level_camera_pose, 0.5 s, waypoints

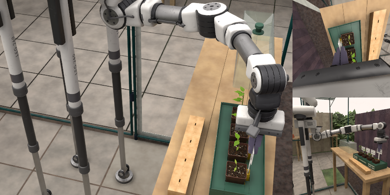R 276 793 764, 0 100 0, -98 0 22, 1. Base. Camera 958, 0 63 78, 100 0 0
R569698441500600500402500522001 B500500500

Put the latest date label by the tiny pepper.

R569705441500600500403500522000
